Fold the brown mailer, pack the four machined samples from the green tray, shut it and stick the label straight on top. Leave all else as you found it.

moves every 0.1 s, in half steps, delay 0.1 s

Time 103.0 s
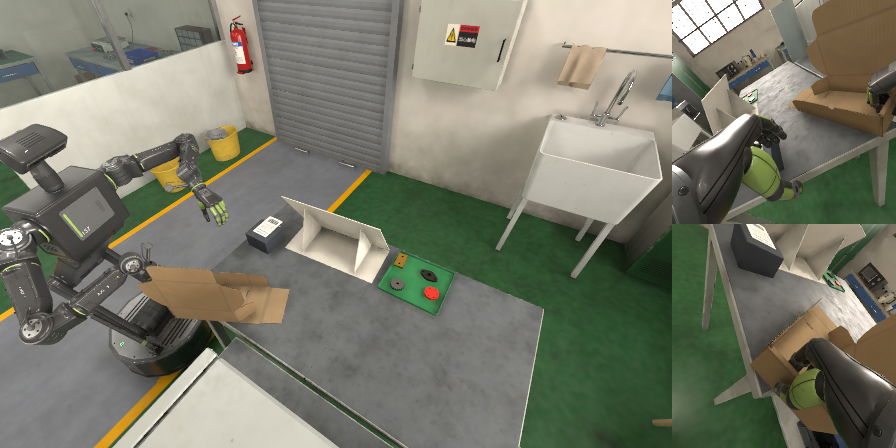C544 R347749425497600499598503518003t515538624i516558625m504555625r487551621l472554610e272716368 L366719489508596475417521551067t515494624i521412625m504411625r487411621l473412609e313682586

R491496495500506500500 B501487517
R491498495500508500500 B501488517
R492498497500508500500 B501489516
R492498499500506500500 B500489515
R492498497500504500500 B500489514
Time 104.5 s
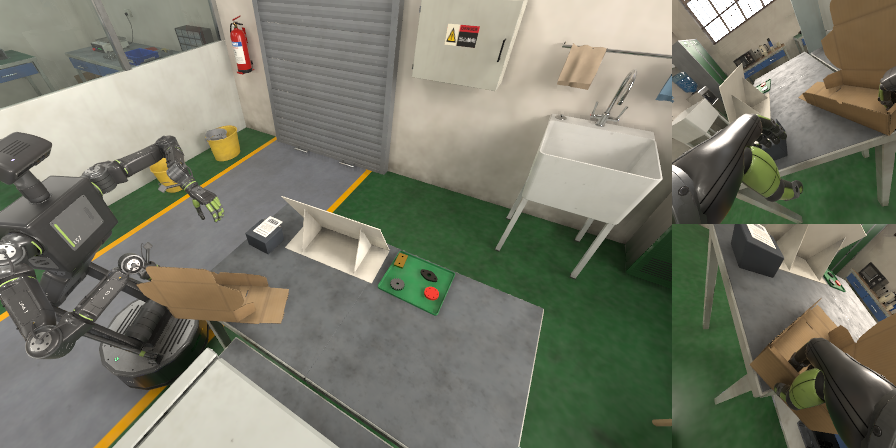C544 R347749425497600499598503518003t515538624i516558625m504555625r487551621l472554610e283717358 L361718494512596476410521539067t515494624i521412625m504411625r487411621l473412609e295682582

R496498498500502500500 B500495506
R496498498500502500500 B501496506
R496498498500502500500 B501497505
R498498500500502500500 B500497504
R498498500
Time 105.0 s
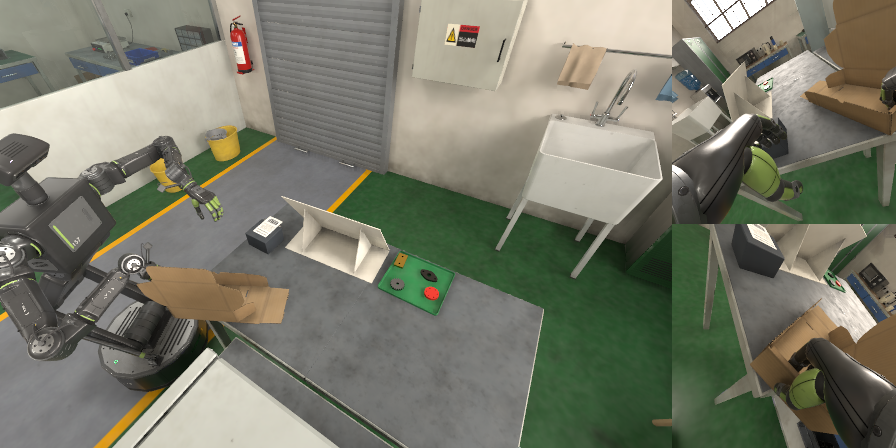C544 R347749425497600499598503518003t515538624i516558625m504555625r487551621l472554610e285717357 L360718494512596476409521537067t515494624i521412625m504411625r487411621l473412609e292682581

R496498498 B500498502
R496498498
hold
R498498498500502500500 B500500501
B500499502
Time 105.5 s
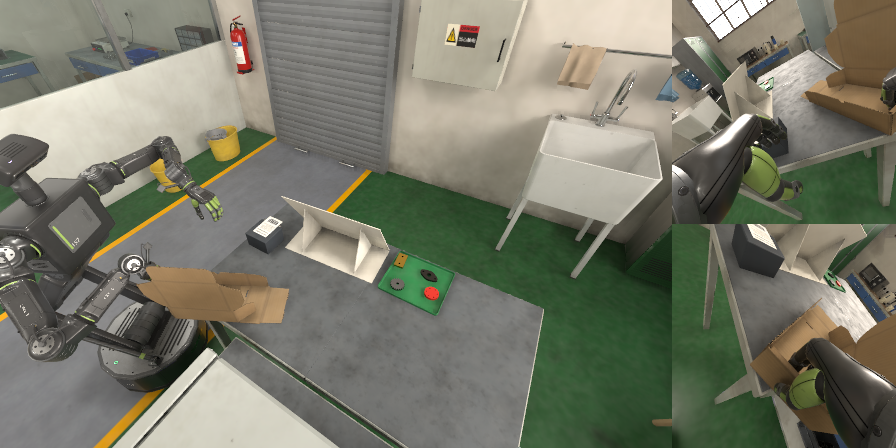C544 R347749425497600499598503518003t515538624i516558625m504555625r487551621l472554610e285717357 L360718494512596476409521536067t515494624i521412625m504411625r487411621l473412609e292682581

R496498500 B500498504
R496498498500502500500 B500496505
R494498496t498529486i503480491 B500495506
R494498496500502500500 B500494507
R494498498500504500500 B500494509
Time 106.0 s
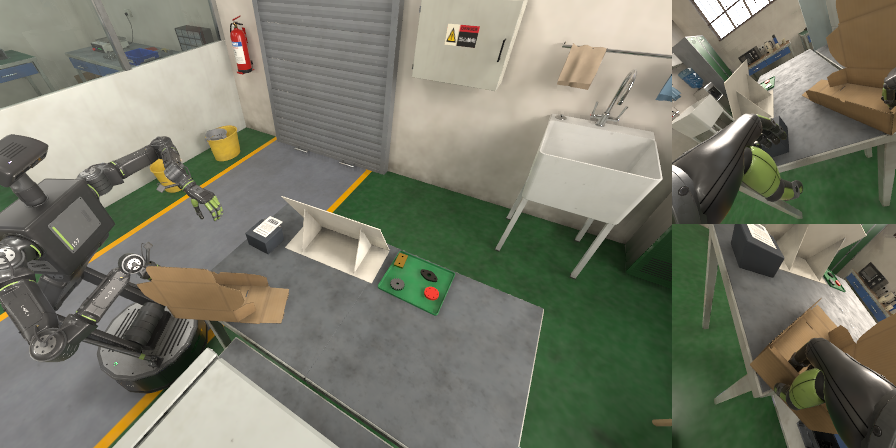C544 R347749425497600499598503518003t514538624i516557625m504555625r487551621l472554610e287717356 L359718495513596476409521535067t515494624i521412625m504411625r487411621l473412609e289682580

R494498498500504500500 B500493510
R494498498502504502500 B500492511
R494498496500506500500 B501491512
R492498494500506500500 B501491513
R492498496500506500500e500494496 B500490513
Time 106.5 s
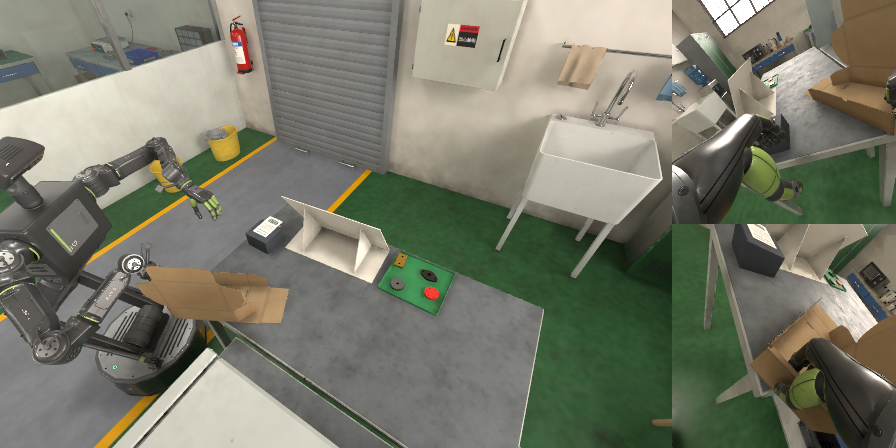C544 R347749425497600499598503518003t514538624i516557625m504555625r487551621l472554610e290718354 L357718496514596477407521531067t515494624i521412625m504411625r487411621l473412609e285682579

R492496495500506500500 B500490514
R492496495500506500500 B500489515
R492498495500506500500 B501489515
R492500495500506500500 B501489515
R493500495500506500500 B500490515
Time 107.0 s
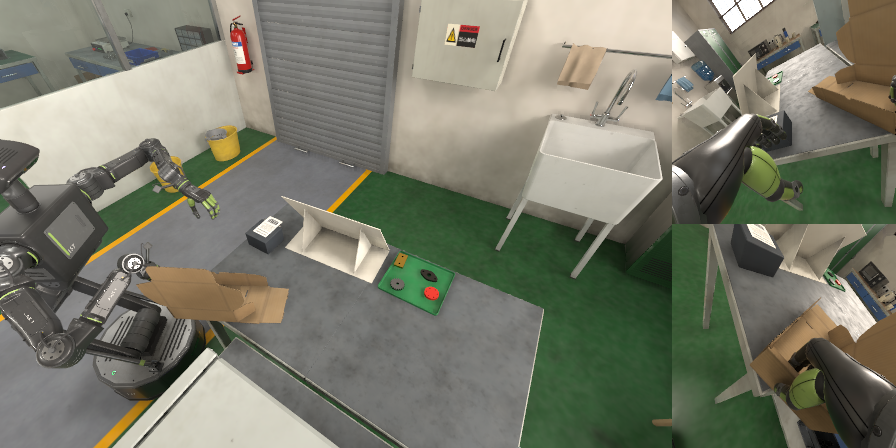C544 R347749425497600499598503518003t514538624i516557625m504555625r487551621l472554610e296717351 L355718497515596478406521526067t515494624i521412625m504411625r487411621l473412609e278682575

R492498497500506500500 B500490515
R490496497500506500500 B501489514
R492498497500504500500 B501489514
R495498495502504500500 B500490513
R493498495500506500500 B500491513
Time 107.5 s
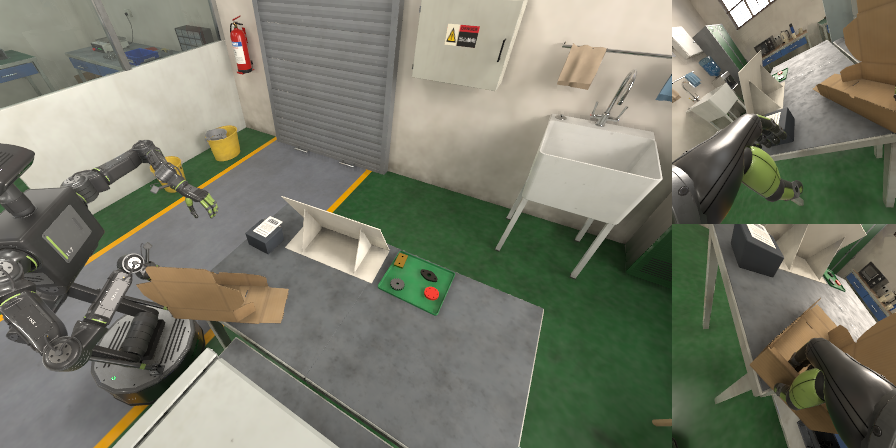C544 R347749425497600499598503518003t514538624i516557625m504555625r487551621l472554610e301718349 L353718498516596479404521521067t515494624i521412625m504411625r487411621l473412609e272682573

R492498497500506500500 B500492512
R492498499500504500500 B500492511
R494498499500504500500 B500493510
R495498497 B501493509
R495498497500502500500 B500494508
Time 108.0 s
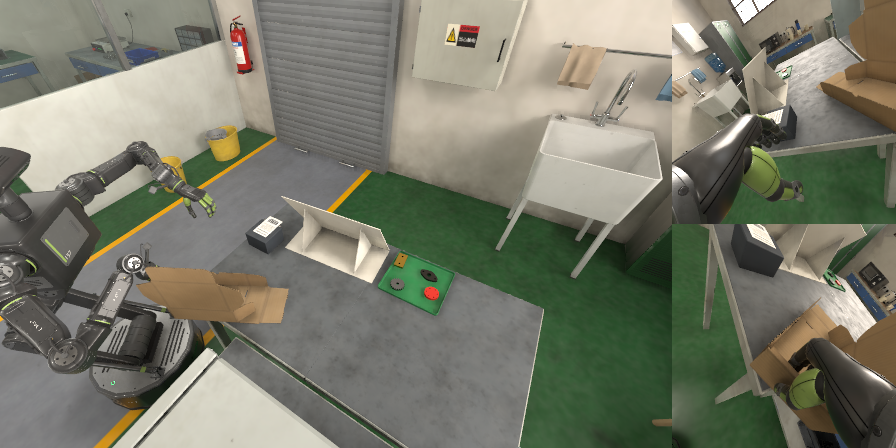C544 R347749425497600499598503518003t514538624i516557625m504555625r487551621l472554610e305718348 L351718499517596479404521517067t515494624i521412625m504411625r487411621l473412609e267682570

R497498497500502500500 B500495506
R497498497500502500500 B500497505
R496498499500502500500 B500498504
hold
hold
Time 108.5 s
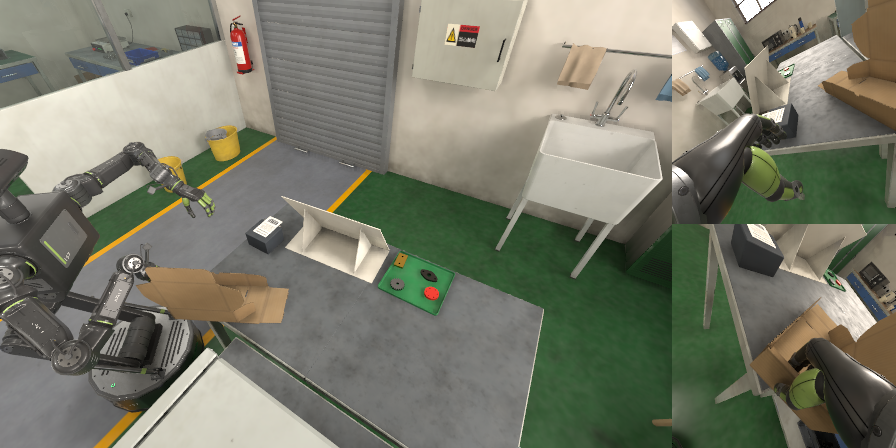C544 R347749424497600499598503518003t514538624i516557625m504555625r487551621l472554610e307718348 L350718500517596480403521515067t515494624i521412625m504411625r487411621l473412609e264682568

B500499500
hold
B500499502
R499498498500502500500 B500499502
B500498503
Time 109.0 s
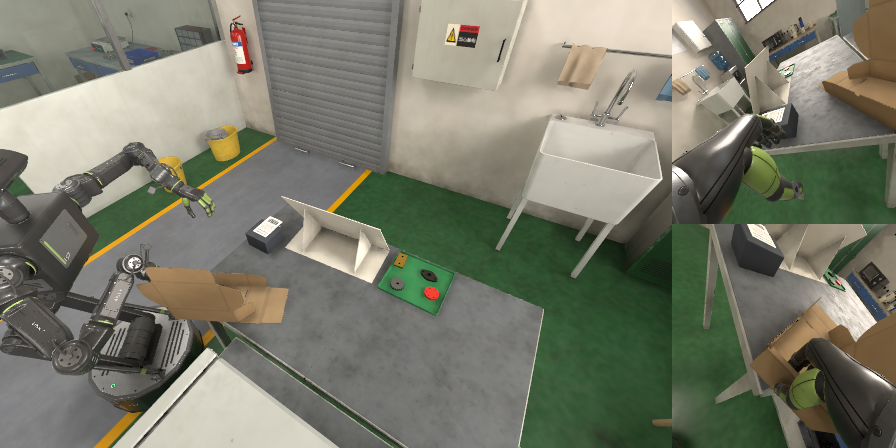C544 R347749424497600499598503518003t514538624i516557625m504555625r487551621l472554610e307718348 L350718500518596480403521515067t515494624i521412625m504411625r487411621l473412609e264682568

R496498499 B500497503
B501497504
R495498497502502500500 B501497504
B500497505
R497498497500502500500 B500496505
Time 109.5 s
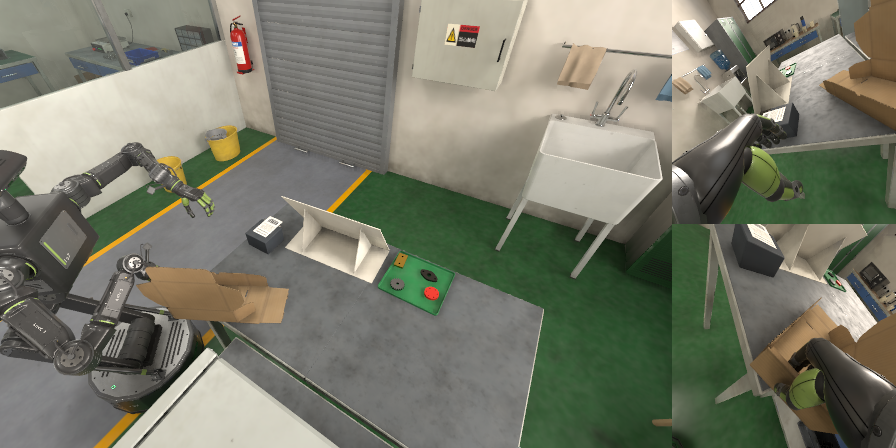C544 R347749425497600499598503518003t514538624i516557625m504555625r487551621l472554610e309719347 L350718500518596480403521513067t515494624i521412625m504411625r487411621l473412609e263682567

B500496505
R497498497500502500500 B500496506
R497498497500504500500 B500496506
R494498498 B500495507
R495498496500502500500 B500495507
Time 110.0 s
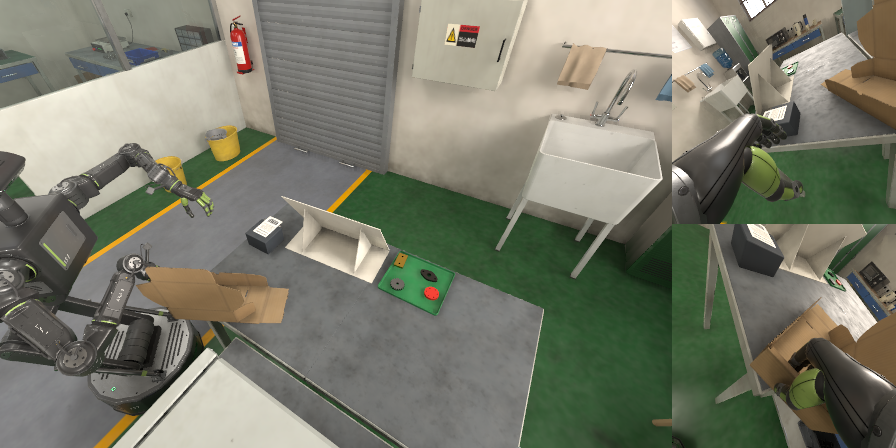C544 R347749424497600499598503518003t514538624i516557625m504555625r487551621l472554610e311719347 L348718500518596480403521511067t515494624i521412625m504411625r487411621l473412609e260682565

R495498496500504500500 B500495507
B500495507
R496498499500502500500 B500494507
R495496496500502500500 B500494508
R495498496500504500500 B500495508
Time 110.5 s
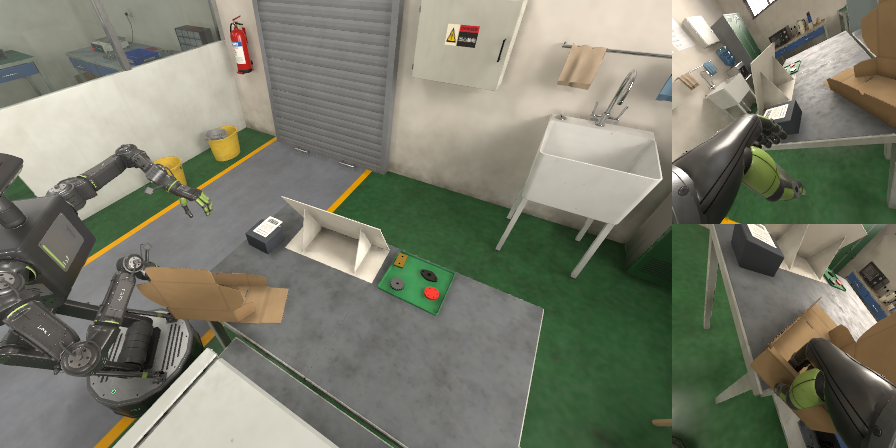C544 R347749424497600499598503518003t514538624i516557625m504555625r487551621l472554610e314719346 L347718501519596481403521508067t515494624i521412625m504411625r487411621l473412609e257682563

R495498496 B501495508
R494498498500502500500 B501495507
R497498497500504500500 B500494507
R497498497 B500494507
R494498498502502501500 B500495507
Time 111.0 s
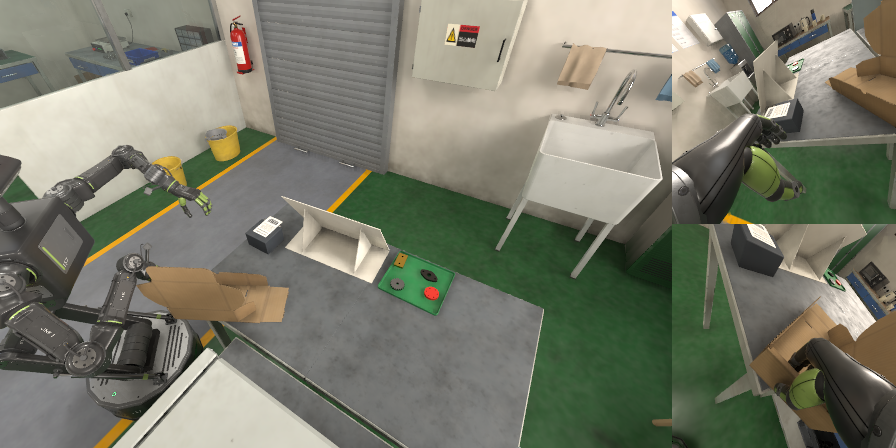C544 R347749424497600499598503518003t514538624i516557625m504555625r487551621l472554610e317719346 L346719501519596481402521506067t515494624i521412625m504411625r487411621l473412609e255682562

R494498498502502501500 B500495507
R494498498500504500500 B500495507
B500495507
R495500496499502502500 B500496506
R494500498500502500500 B500496506
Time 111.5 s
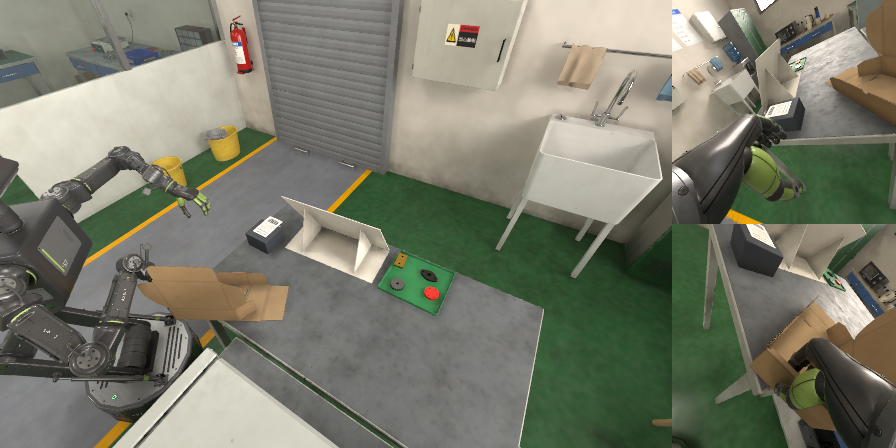C544 R347749424497600499598503518003t514538624i516557625m504555625r487551621l472554610e320720346 L345718501520596482402521503067t515494624i521412625m504411625r487411621l473412609e251682559

R496498499500502500500 B500496506
R496498499500502500500 B500496505
B500497504
R496500499500502500500 B500497504
R494498498 B500497504
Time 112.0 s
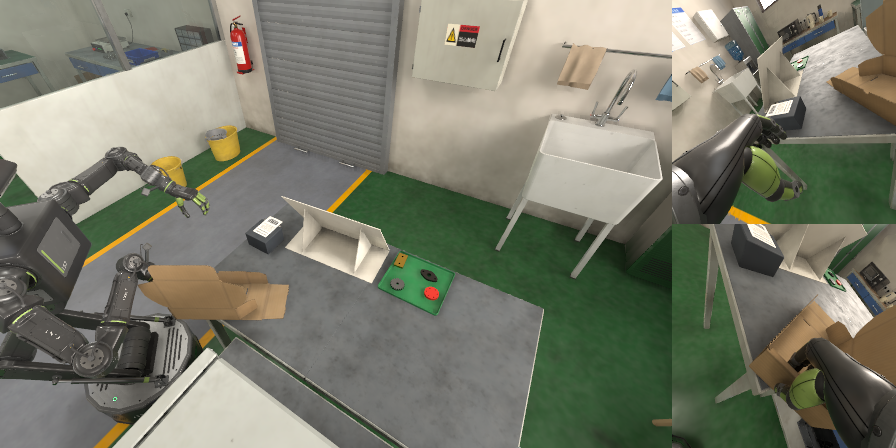C544 R347749424497600499598503518003t514538624i516557624m504555625r487552621l472554610e322720346 L344718501520596482402521501067t515494624i521412625m504411625r487411621l473412609e250682558

R494498498502502501500 B501498503
B501499502
R498500499500502500500 B500499502
R498498499
hold
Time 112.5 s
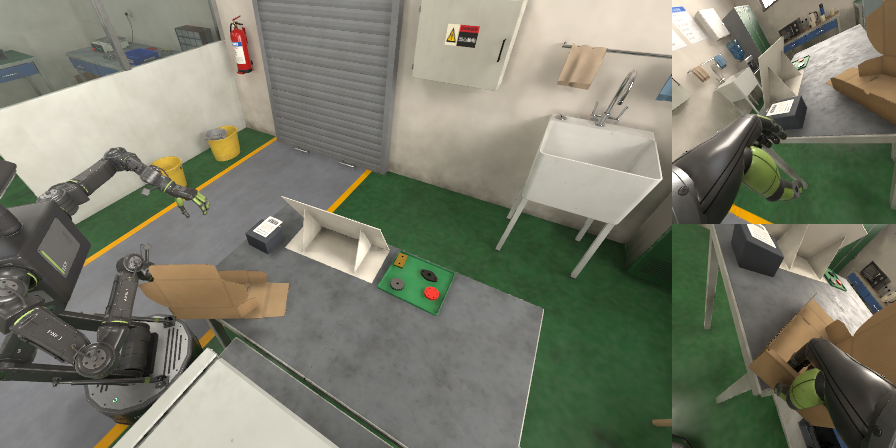C544 R347749424497600499598503518003t514538624i516557624m504555625r487552621l472554610e323720346 L344719502520596482402521500067t515494624i521412625m504411625r487411621l473412609e249682557

hold
hold
R492498477500484500500 Lt500491500i500508500m500508500r500509500l499506500
R486498455500468500500 Lt500487500i500512500m500512500r500513500l499509500
R482498443501462498500 Li500511500m500512500l500509499
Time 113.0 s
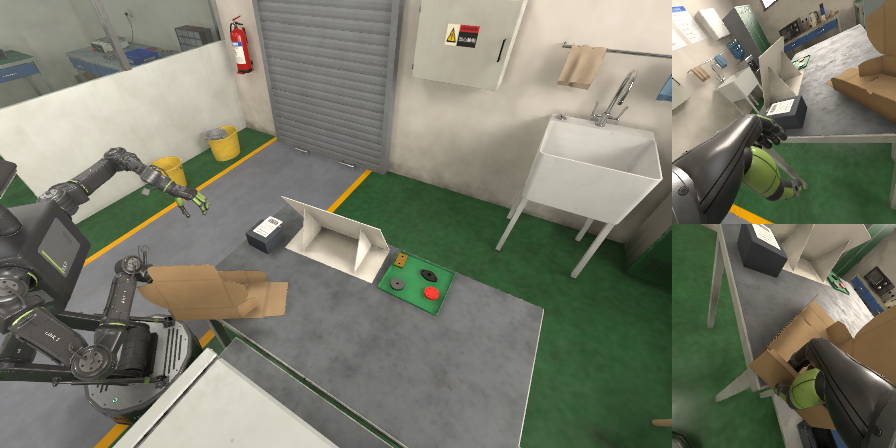C544 R346749422497600498597504526003t514538624i516557624m504555625r487552621l472554610e322720344 L343719502520596482402521500059t515490624i521416625m504416626r487416621l473416610e248682557

R483498441501462498500 Lt501492500i500503500m500502500r500504500l500503499
R484498439500462500500 Lt500499500i500502500m500503500r500502500l500502500
R485498440500462500500 Lt500494499i500505499m500503499l500501500
R487498441500462500500 Lt501484496i500512498m500508498
R490498440500460500500r501496498 Lt500501500i500500501m500501500
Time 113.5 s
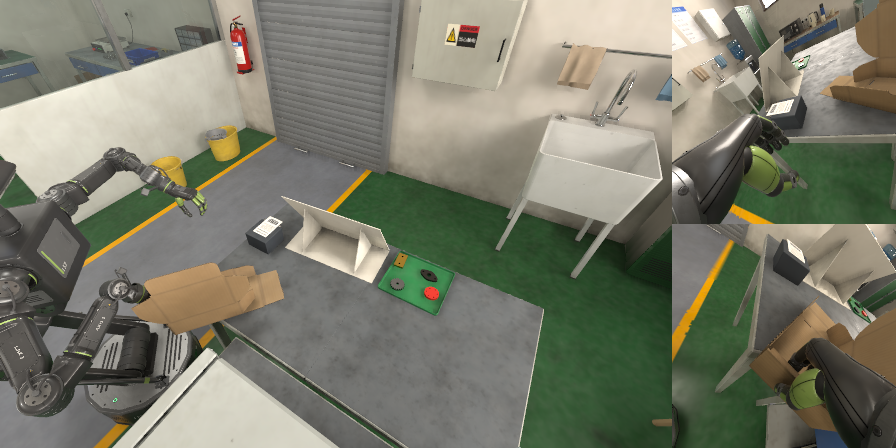C544 R341749404498600498580503561003t514538624i516557624m504555625r487551621l472554610e306708316 L343718502520596483402521500032t515475623i521429625m504427625r487424621l473423609e248682557

R492498441500460500500 Li500496501m500498501
R497500445500462500500
R501500449500462500500
R506498453500462500500
R511498457498462499500
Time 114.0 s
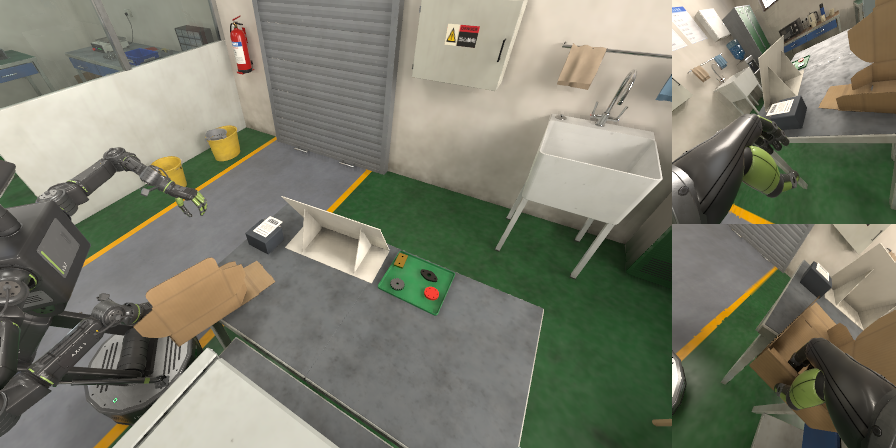C544 R341749390498600497553503585003t514538624i516557624m504555625r488551621l472554610e294695304 L343718502520596483402521500041t515481624i521425626m504425626r487425621l473423609e249682557

R514498460498462499500
R519498464500462500500
R525498471500460500500 L500500494
R531498478501460498500 L510504465500504500500
R535500484501460498500 L523510434500506500500
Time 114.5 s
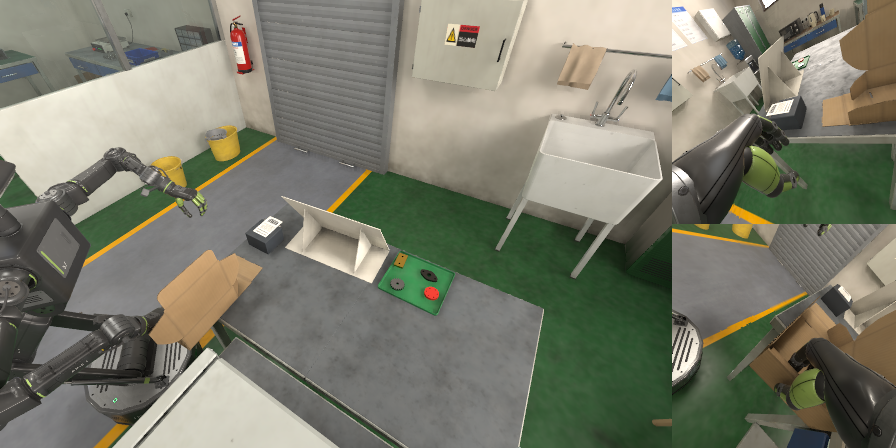C544 R347749381500600497520503598003t514538624i516557624m504555625r488551621l472554610e294695305 L344719499520596482402521501041t515481624i521425626m504425626r487425621l473423609e251683556

R539500490498462499500 L529512419501508498500
R545498496498462499500 L529512417499508497500
R550498503498462499500 L529512419499508497500e569504468
R554498511498462499500 L527512418499508497500
R558498521499462497500e568524566 L525512417501508498500
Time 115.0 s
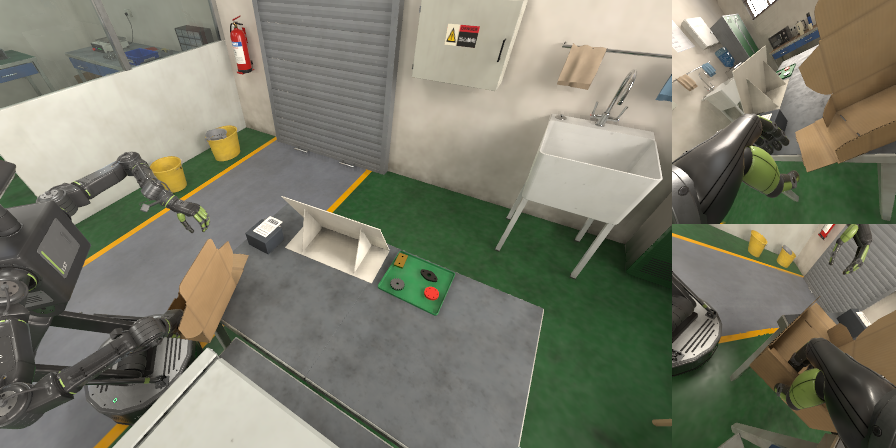C544 R360749380500600497485503599003t514538624i516557624m504555625r488551621l472554610e307703315 L352723476520596481403522509041t515481624i521425626m504425626r487425621l473423609e270685548

R563498530499462497500e572514577 L524512424501508498500
R567498536498462499500 L514506454
R568498540498464499500 L503502486
R563498547498468499500 L497498503498500499500
R560498548499472497500
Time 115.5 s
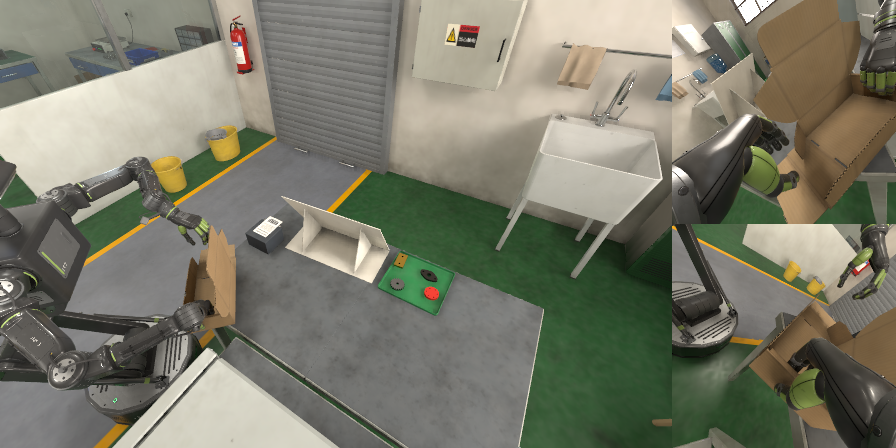C544 R378749390501600498453502588003t514538624i516557624m505555625r488551621l472554610e326705340 L356725465520596480403522512041t515481624i521425626m504425626r487425621l473423609e279686542

R554500543499476497500
R546502536498480499500
R539502531498484499500
R522502520499490497500
R508502507
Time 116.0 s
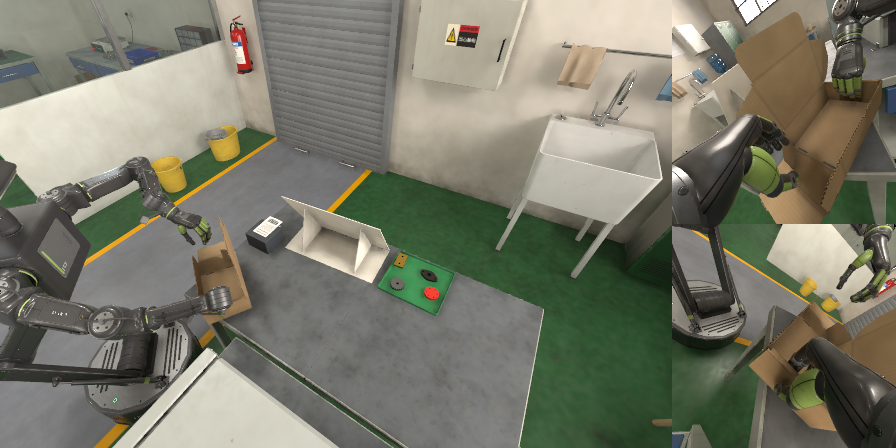C544 R390748399501600498438502579003t514538624i516557624m505555625r488551621l472554610e335699363 L356725466520596480403523512041t515481624i521425626m504425626r487425621l473423609e278686542

hold
hold
L506518539498506499500
L512542576497512497500
R496508498 L523560587496512494500
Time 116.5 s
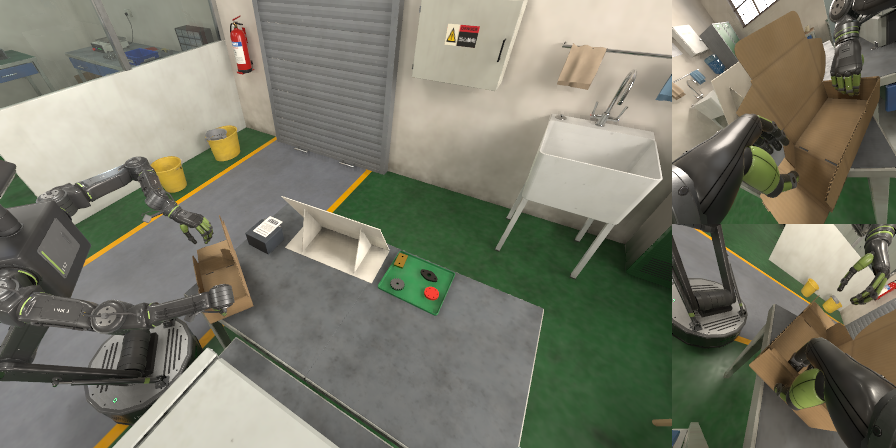C544 R390748399502600498438503578003t514538624i516557624m505555625r488551621l472554610e336697367 L357729473520596478404523516041t515481624i521425626m504425626r487425621l473423609e273688546

R496514498 L529566577495508491500
R497518497 L539572563495504491500e484526507
R497524497 L541570553495500491500
L528544531
Rt505532484i503484494r501497499 L511516511500500496500
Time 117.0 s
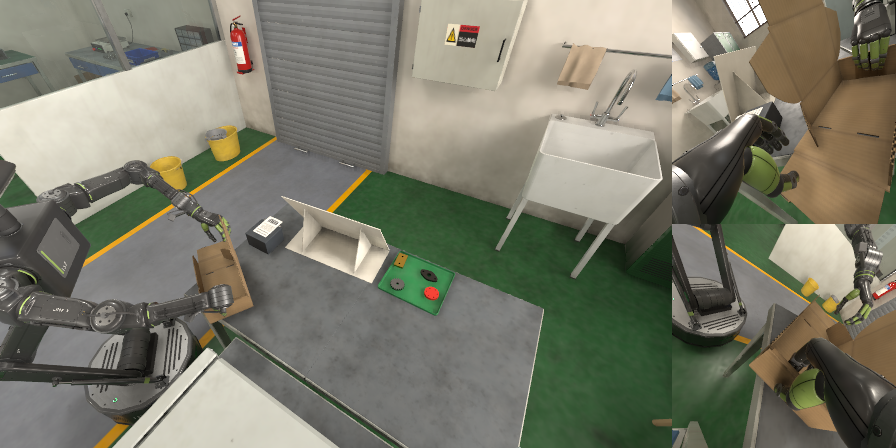C544 R390749399503600498438503578003t514537624i517556624m505554624r488551621l472554610e336697367 L366746489525593474406530519041t515481624i521425626m504425626r487425621l473423609e269694548

L503500499501500498500
hold
hold
L524506488500504500500
L543514474500506500500
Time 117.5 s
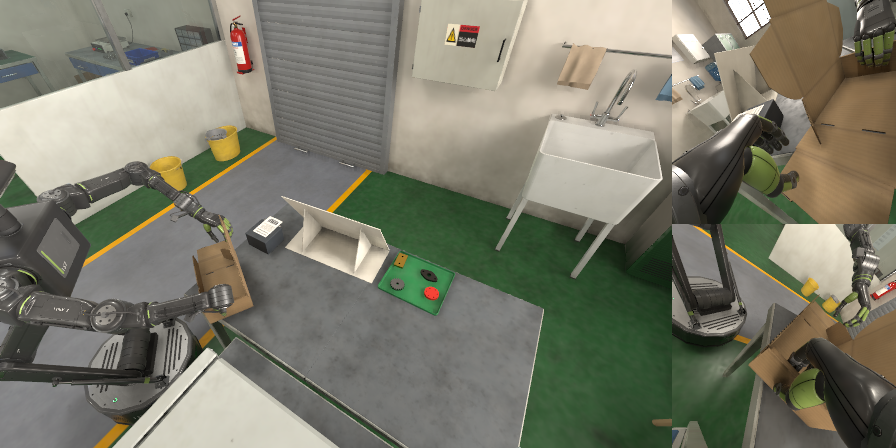C544 R390749399503600498438503578003t516538624i518557625m505554624r488551621l472554610e336697367 L367747489525593473407531519041t515481624i521425626m504425626r487425621l473423609e269696547

L525510459500500500500
L493502448502492501500
L472494441502484501500
L466490439501478498500
L475492434500476496500
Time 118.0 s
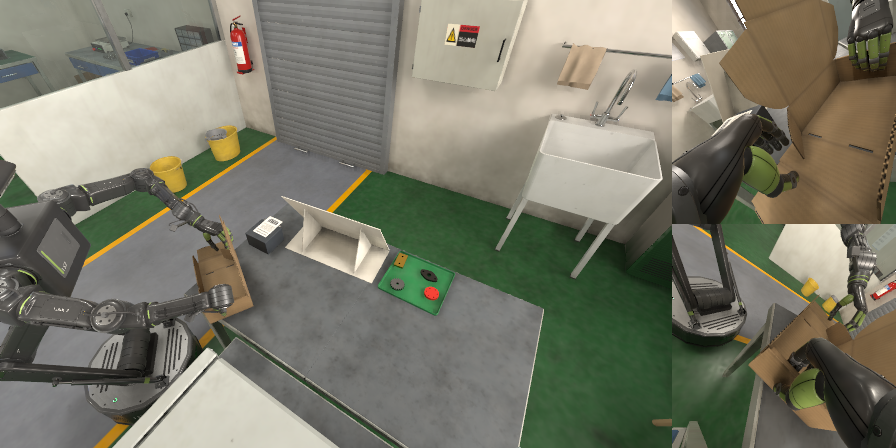C544 R390749399503600499438503578003t516538624i519557625m505554624r488551621l472554610e336697367 L368748476526593475406530514041t515481624i521425626m504425626r487425621l473423609e275701542

L489494431499478493500e525540465
L507496429499484491500
L521498433500490489500
L537500441500496489500
L547502452500500489500
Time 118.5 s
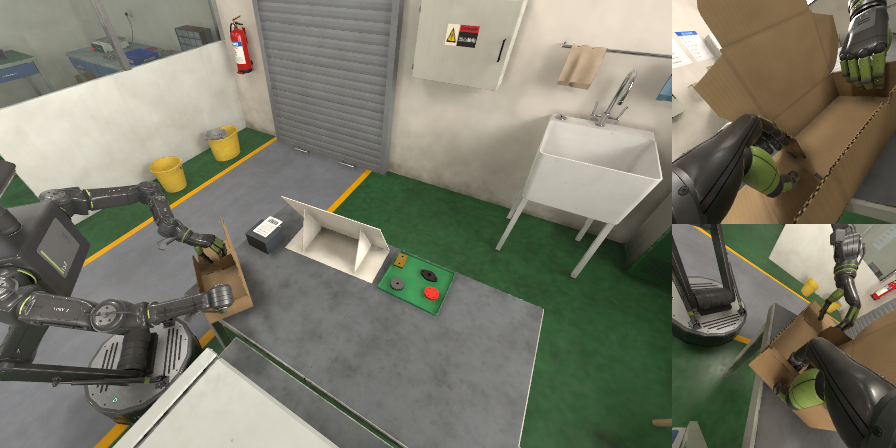C544 R390749399503600499438503578003t516538624i519557625m505554624r488551621l472554610e336697367 L369747459537591479407538499041t515481624i521425625m504425626r487425621l473423609e282712532

L551502469501500492500
L548500483500500496500e525496469
L531498493
L512498498m500499500
R495524496
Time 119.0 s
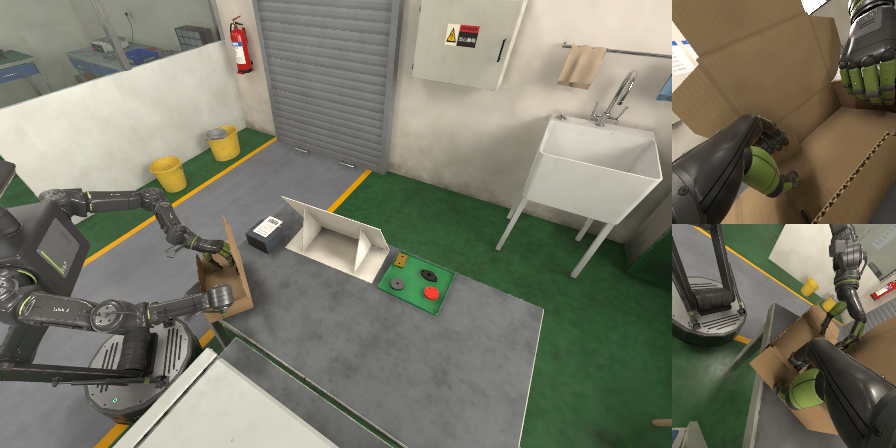C544 R390749399503600499438503578003t516538624i518557625m505554624r488550621l472554610e336697367 L380747453541589479409542499040t515481624i521425626m504426625r487425621l473423609e289713522

L495496502m500498500
L462486508502502501500
L430472517
L424452528504508495500
L436438537507514488500e456464566
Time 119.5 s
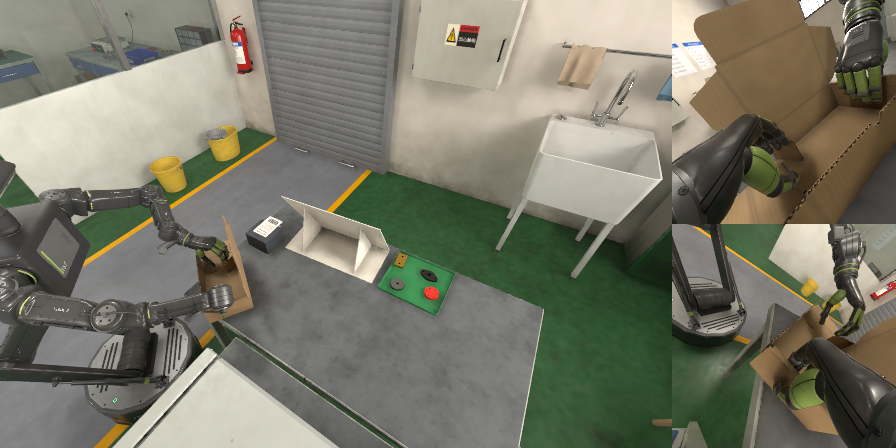C544 R390749399503600499438503578003t516538624i518557625m505554624r488550621l472554610e336697368 L371743455541589480409542501041t515481624i521425626m504424625r487425621l473423609e285713527

L444438542507520483500m500501500
L445450540505526483500
L450472538503534482500
L453490535502542479500
L455502536500546478500
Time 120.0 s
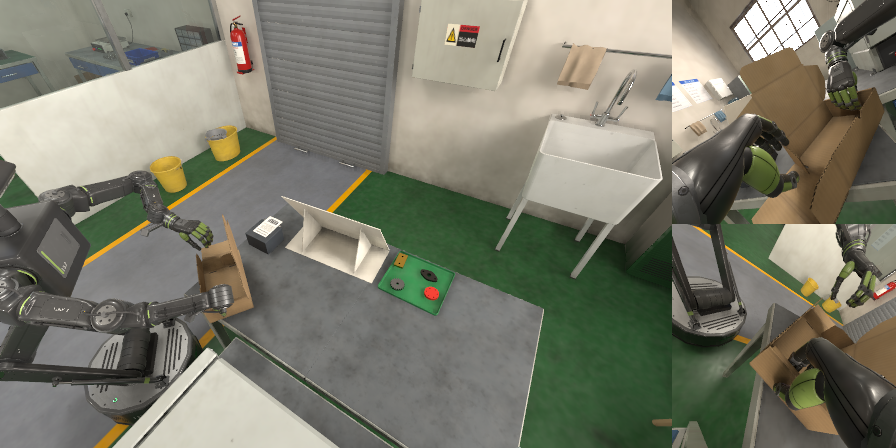C544 R390749399503600499438503578003t516538624i518557625m505554624r488550621l472554610e336697368 L357731466550582473420556523041t515481624i521425626m504425625r487425621l473423609e270705545

L457504532499544480500
L472502521498528488500
hold
hold
hold
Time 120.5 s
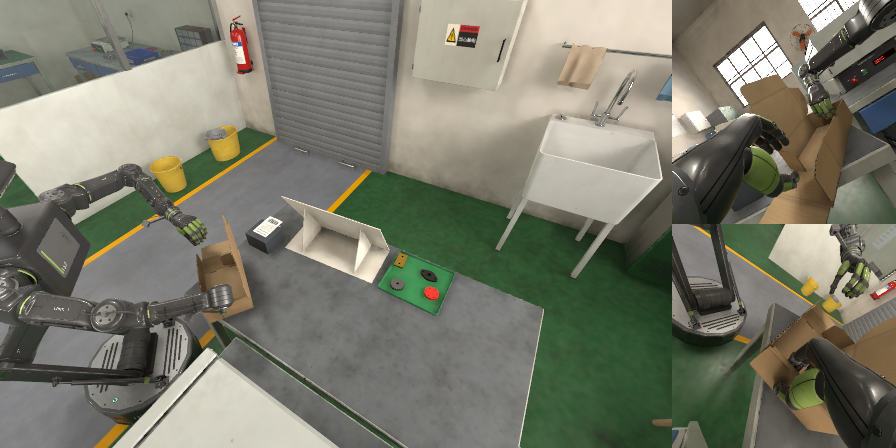C544 R390749399503600498438503578003t516538624i518557625m505554624r488550621l472554610e336697368 L350731471550576459436565541041t515481624i521425626m504425625r487425621l473423609e256701553

hold
hold
L477516487498520488500
L457532472494536478500
L469538459494532483500
L497532454497520490500
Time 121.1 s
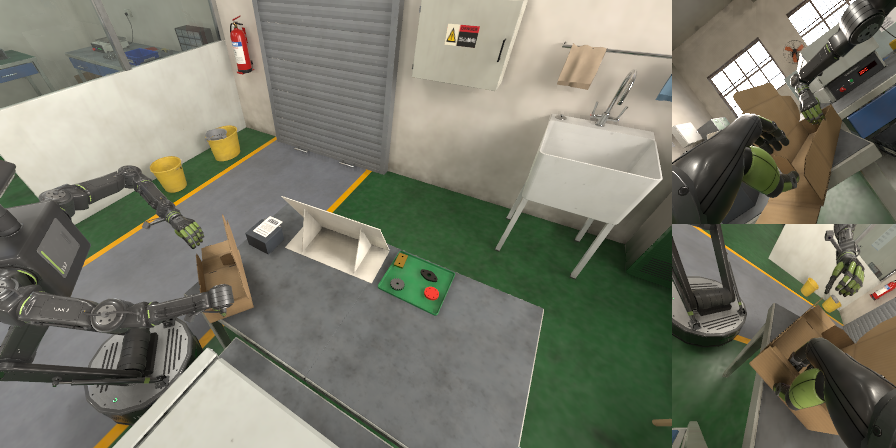C544 R390749399503600499438503578003t516538624i518557625m505554624r488550621l472554610e336697368 L345734468550571451447570547041t515481624i521425626m504425625r487425621l473423609e254705553

L529522466500510496500
L551514486
L567504499
L573500501
L574498487
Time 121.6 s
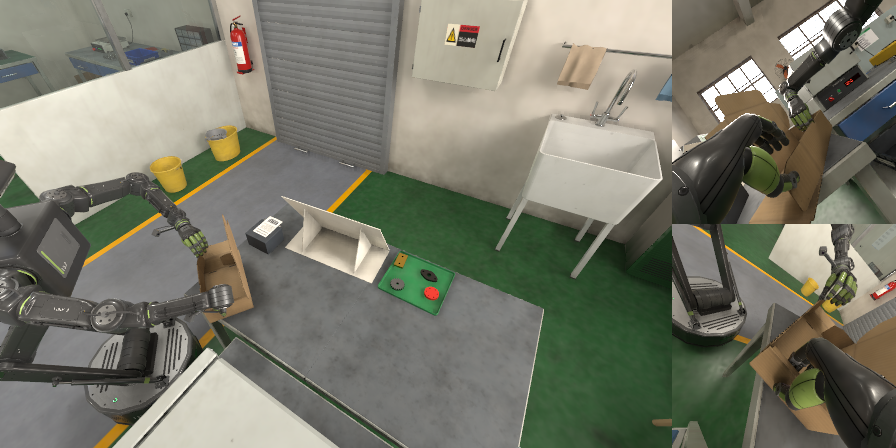C544 R390749399503600498438503578003t516538624i518557625m505554624r488550621l472554610e336697368 L353740461548568445455573551041t516482624i521425626m504425625r487425621l473423609e264709547

L569498468
L555496449
L541496437t498500501
L520498428
L501498427
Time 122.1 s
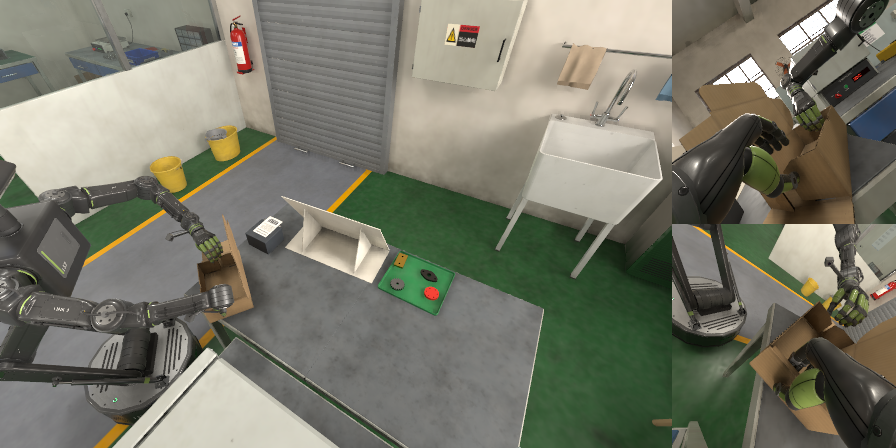C544 R390749399503600498438503578003t516538624i518557625m505554624r488550621l472554610e336697368 L370739450548569446455573551043t515483625i521425626m504425625r487425621l473423609e281710534

L484500433t500498500
L475498445
L480500468498500499500t501498499
L492498488498500499500t502498499
hold
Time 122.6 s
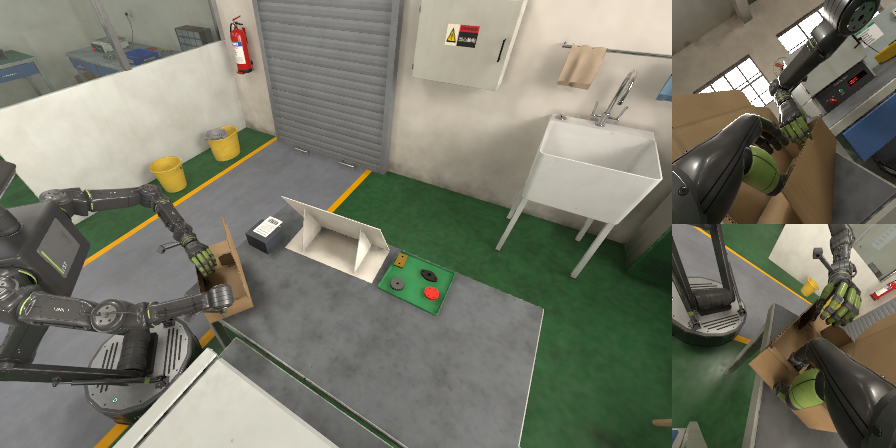C544 R390749399503600499438503578003t516538624i518557625m505554624r488551621l472554610e336697368 L367740437549568445455573551042t513482625i521425626m504425625r487425621l473423609e282715530

L503498503
L522498531t502500500
L538498561
L522496580498504499500
L490494584495510496500t500501500
